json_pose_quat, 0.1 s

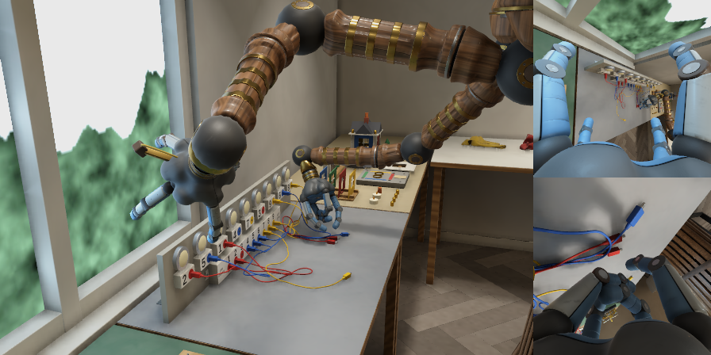R 620 -328 67, -48 43 -77, -57 51 64, 0, tips 0 19 151, 22 0 178, 0 -24 110, -23 0 179. L 704 454 439, 61 -61 -51, 56 -13 82, 195, tips 0 110 179, 110 0 179, 0 -110 179, -110 0 179. Base. Camera 186 1275 747, 37 -88 -29, -93 -38 -3
{"right": {"position": [0.620, -0.328, 0.067], "rotation": [0.140, 0.385, -0.858, -0.311], "gripper": 0.000, "thumb": [0.000, 0.019, 0.151], "index": [0.022, 0.000, 0.178], "middle": [0.000, -0.024, 0.110], "ring": [-0.023, 0.000, 0.179]}, "left": {"position": [0.704, 0.454, 0.439], "rotation": [0.481, 0.742, 0.452, 0.116], "gripper": 0.195, "thumb": [0.000, 0.110, 0.179], "index": [0.110, 0.000, 0.179], "middle": [0.000, -0.110, 0.179], "ring": [-0.110, 0.000, 0.179]}, "base": [0.000, 0.000, 0.000]}

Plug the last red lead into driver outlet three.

{"right": {"position": [0.616, -0.325, 0.064], "rotation": [0.148, 0.404, -0.847, -0.312], "thumb": [0.000, 0.022, 0.147], "index": [0.022, 0.000, 0.179], "middle": [0.000, -0.026, 0.114]}}
